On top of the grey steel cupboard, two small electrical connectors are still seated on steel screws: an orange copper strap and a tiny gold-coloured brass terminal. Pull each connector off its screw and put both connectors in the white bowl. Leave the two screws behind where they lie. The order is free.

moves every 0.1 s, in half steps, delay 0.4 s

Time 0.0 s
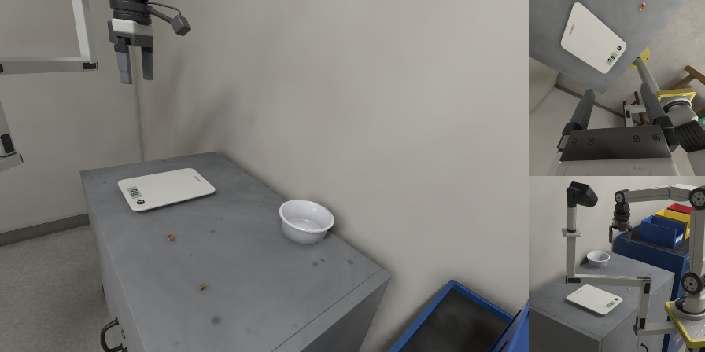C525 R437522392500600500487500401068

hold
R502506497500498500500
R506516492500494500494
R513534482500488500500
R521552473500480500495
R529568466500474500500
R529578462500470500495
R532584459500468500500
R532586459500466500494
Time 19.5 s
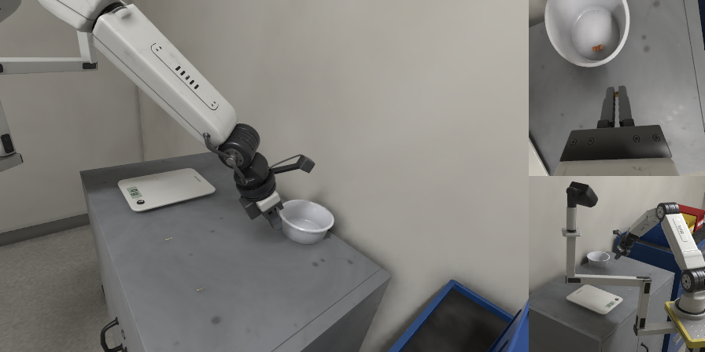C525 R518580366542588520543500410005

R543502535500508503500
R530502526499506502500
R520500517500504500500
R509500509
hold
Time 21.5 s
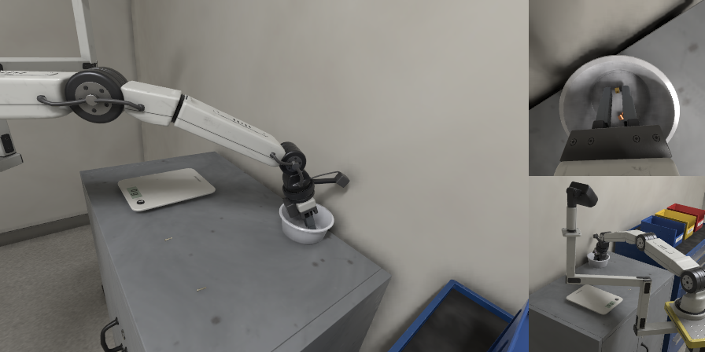C525 R537594383541591511524500403014

R500470500
R498448499
R494428498499500502513
R479414495498500506500
R460414491496500512526
R437424485496500517500
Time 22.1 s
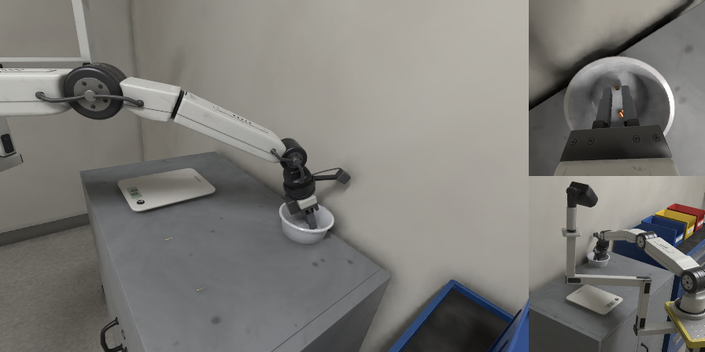C525 R537590383541591511524500403014

R421440481496500519515
R421456481496500519500
R428470484496500517505
R448482488496500512500
R466490493497500508500
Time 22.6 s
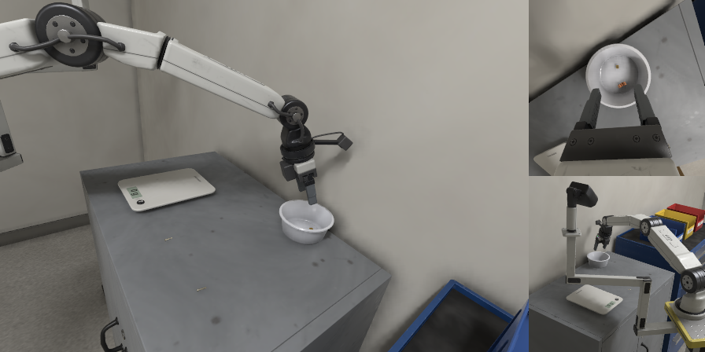C525 R527569381532594508524500403058

R485496497
R496498499
hold
hold
hold
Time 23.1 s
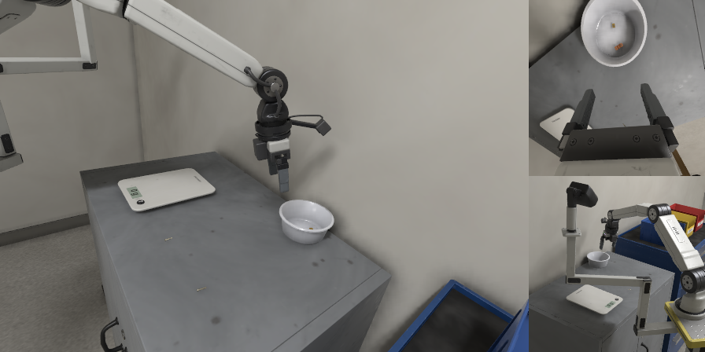C525 R512562377521598505524500403068

hold
hold
hold
hold
hold
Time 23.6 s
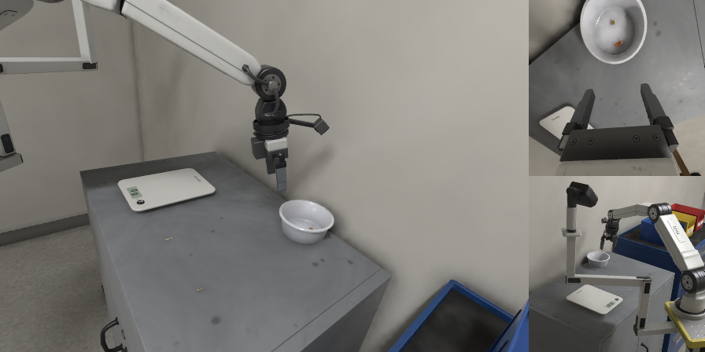C525 R512562377521598505524500403068

hold
hold
hold
hold
hold
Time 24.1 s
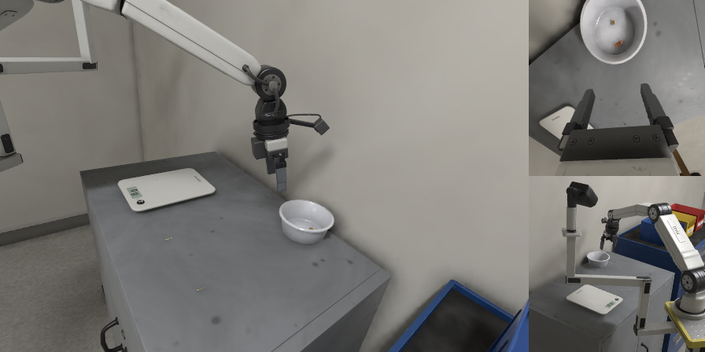C525 R512562377521598505524500403068

done
